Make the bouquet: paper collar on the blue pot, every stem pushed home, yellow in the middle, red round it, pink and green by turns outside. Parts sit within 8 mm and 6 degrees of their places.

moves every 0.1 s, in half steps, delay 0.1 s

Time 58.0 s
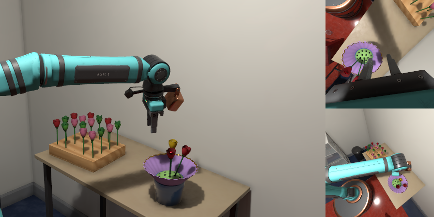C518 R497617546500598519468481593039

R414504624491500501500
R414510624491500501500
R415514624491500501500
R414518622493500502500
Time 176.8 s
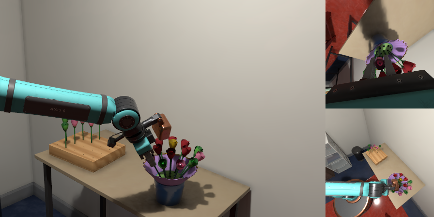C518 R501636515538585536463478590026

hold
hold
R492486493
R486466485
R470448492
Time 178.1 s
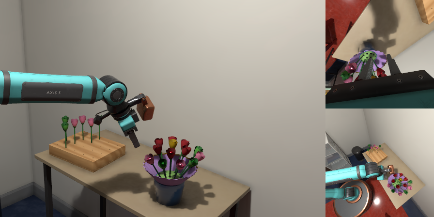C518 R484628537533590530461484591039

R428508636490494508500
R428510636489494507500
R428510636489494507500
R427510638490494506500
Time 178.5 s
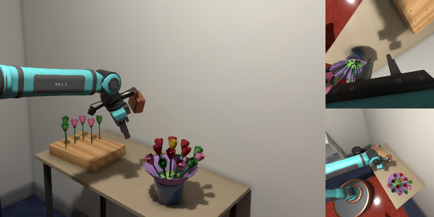C518 R473629557529592525459488591039

R426510638491494507500
R426510638490494508500
R427508636490494508500
R426508635490494508500
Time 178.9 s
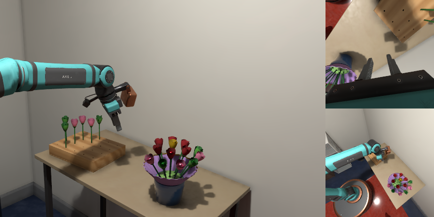C518 R462631578525595521457492590039

R426508635490496508500
R427508633490496508500
R429510634490496508500
R429510635489494507500
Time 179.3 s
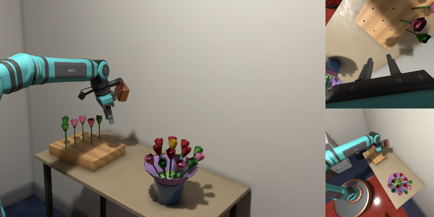C518 R451632599521596516455495589039

R429508635489494507500
R430508628491494507500
R438506614491496506500
R450504589494496506500
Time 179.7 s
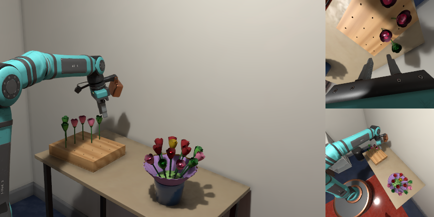C518 R441634619517598511453499588039

R466502559
R480500532
hold
hold
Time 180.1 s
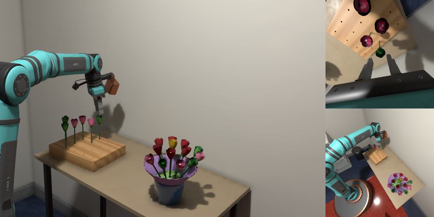C518 R435635629515598508452500588039

hold
hold
R501516498500500500497
R501534498
R501556498
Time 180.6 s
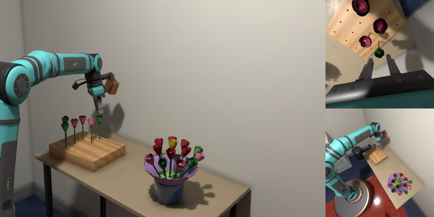C518 R435635629515598509452500588036

R500562500
R498554499
R499536497
R499518497
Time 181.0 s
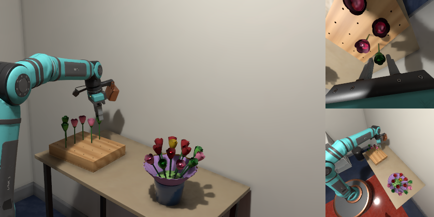C518 R435644629515599508452500588036

hold
hold
R501498498500500500497
hold
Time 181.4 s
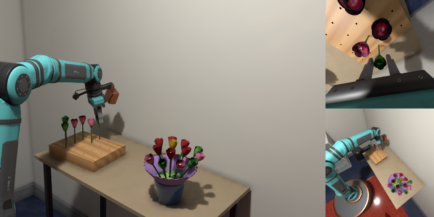C518 R435647629515598508452500588036

R501498498500500500497
hold
R499494497
R498472499
R498444499500500500497
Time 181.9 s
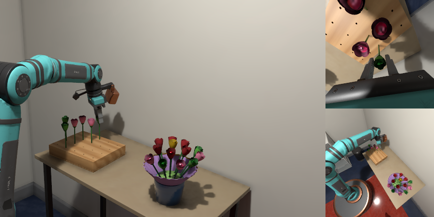C518 R435647629515599508452500588031

R498404499
R500376496
R506358487501500498497
R511358471502500497500
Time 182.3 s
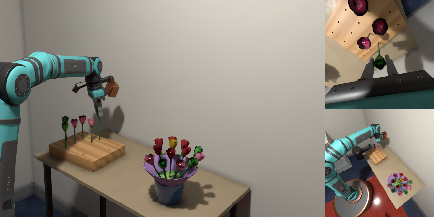C518 R435636629515599508452500588030

R525386438503500492500
R537420403503500488500
R548452374503500483497
R555470360506500480500
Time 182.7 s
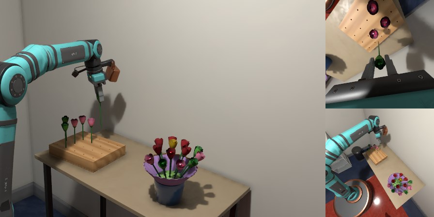C518 R438617623518598509452501587029

R557478356504500479500
R557480353504500479500
R555482354504500479497
R556482355504500479500
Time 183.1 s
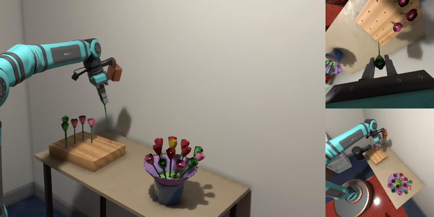C518 R446613602528595512452503588027

R555482354505500479500
R556480354505500479500
R556480354505500479500
R555480353505500479500
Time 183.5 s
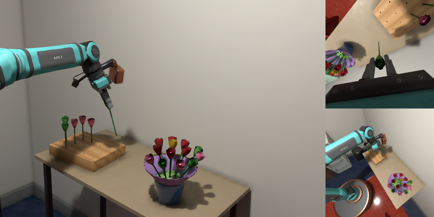C518 R455611580538591515452506588026

R556480353505502479497
R554480354504502478500
R554480354502502480500
R554482354504500478500
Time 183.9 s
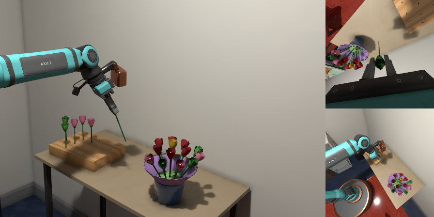C518 R464608558547586517453508588026

R559486355505500479500
R563496360505500479500
R571522378503500482500
R578550403502500484500
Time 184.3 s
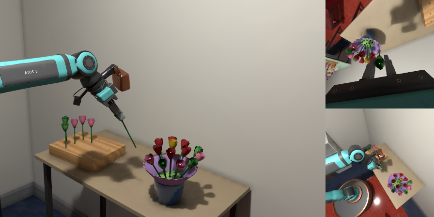C518 R473606536556581519454511588025

R575574437
R567582465500502493500
R547566488
R530544497
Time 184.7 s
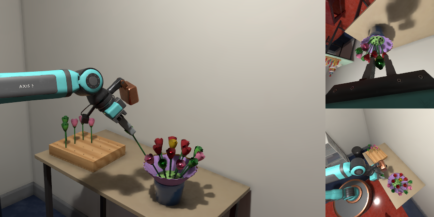C518 R484615524561576520455513588025

hold
R506508499
hold
hold
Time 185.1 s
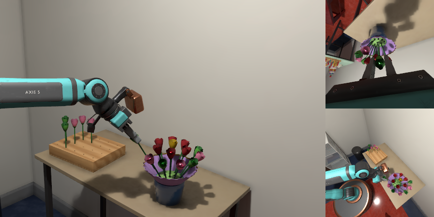C518 R488621524562576520455513589025

hold
hold
R506510499
R512522501
R520534503502498501500
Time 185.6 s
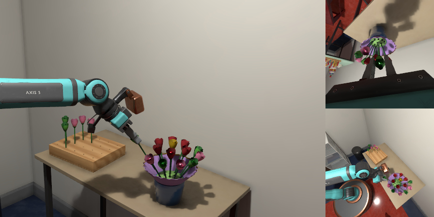C518 R488622524562576520455513589025

R522540504
R525542504
R525542504
R525544504
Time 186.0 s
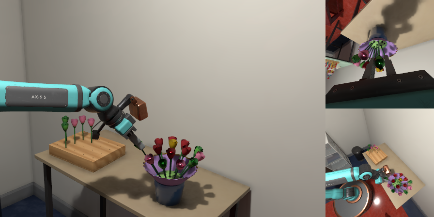C518 R491628525561576521455512588025

R526546505
R522538504
R516526502
R507514500
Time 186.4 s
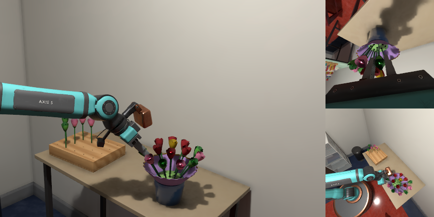C518 R495635526561576521455512588025

hold
hold
hold
R500498497500500500514
hold
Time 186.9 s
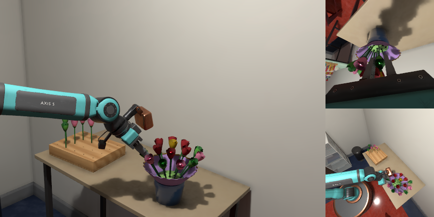C518 R496636526561576521455512588025

hold
R498498499
R497494498
R485476496
R472456497
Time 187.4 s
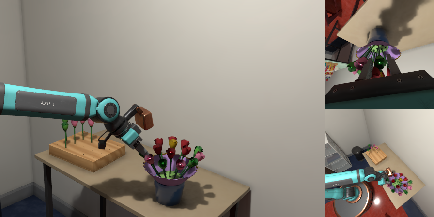C518 R496636526561576521455512588039

R451442515500502503500
R431442541500504507500
R419460577498504513500
R413484602497506518500
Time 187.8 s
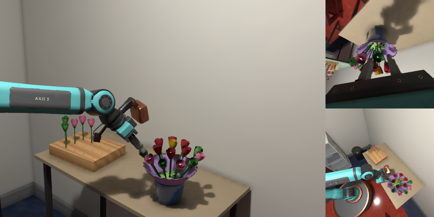C518 R490629527561577520455512589039

R412502619497506520500
R413510627496506522500
R412512629497506522500
R413512630497506522500
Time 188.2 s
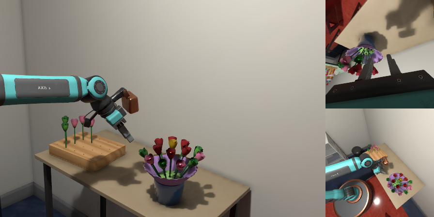C518 R478628544554582517457509590039

R411512630497506522500
R410512630497506522500
R411512630497506524500
R412512631497508524500
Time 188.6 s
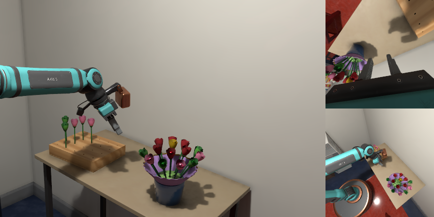C518 R465629563545588514459507591039

R412514632496508523500
R411512631496508523500
R410512631496506523500
R411512629497506523500
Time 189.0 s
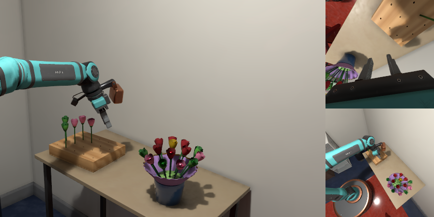C518 R451632583535593510463504593039

R411512630498506521500
R412512628498506521500
R419510619499506521500
R431508603498506519500
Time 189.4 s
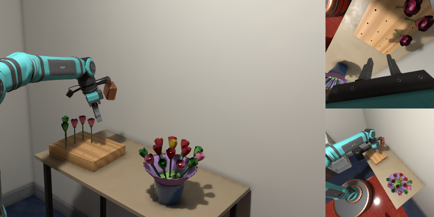C518 R438633603525597507465502594039

R450506574
R468504545499502508500
R485500522
R493498508501500503500
